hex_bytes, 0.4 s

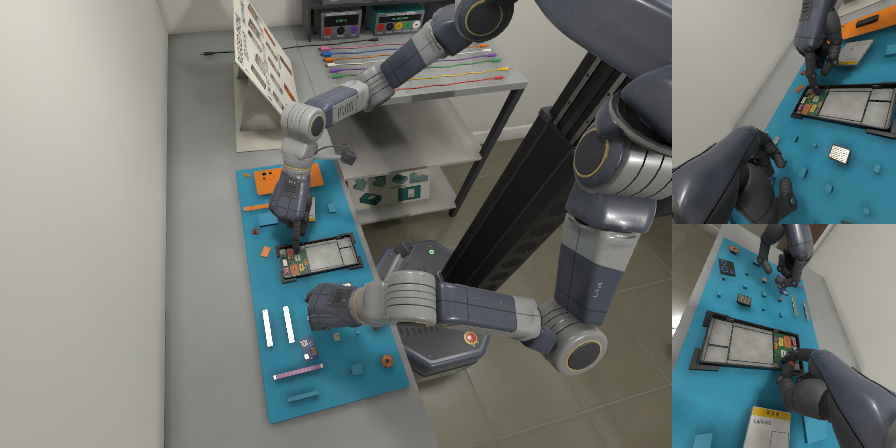R -48 689 480, 4 99 11, -27 12 -96, 0, tips 33 78 94, 30 113 120, 5 40 64, -10 37 59, -22 38 55. L 27 672 256, 0 100 0, 94 0 -35, 5, tips 17 -33 106, 18 -61 108, 6 -44 74, -10 -40 66, -21 -39 59. Base. Camera 1518, 4 82 57, 100 -5 0

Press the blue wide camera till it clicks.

7E87CD6A3800800800FFF8008008007F67E58148008008008008008008008008007F27F580B800800800F3D800800800800800800800800800800800800800800800800800800
